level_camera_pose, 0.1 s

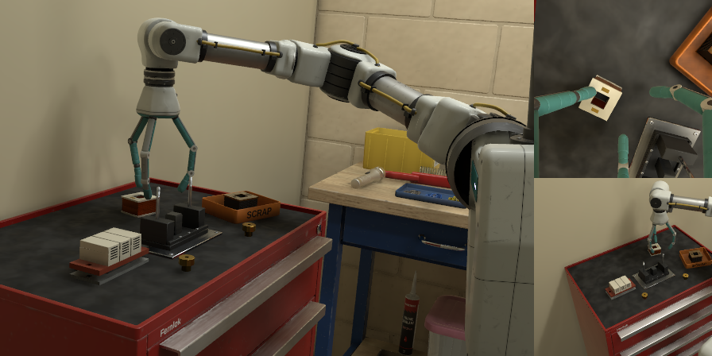R -196 334 1302, 1 100 0, 77 -1 -64, 85, tips 0 -49 199, 42 25 199, -42 25 199. Base. Camera 392, 2 22 97, 100 -7 0
R451583576501600500577499436085t500500500i500500500m500500500 B500500500

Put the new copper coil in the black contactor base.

R447584575500600500577500437086
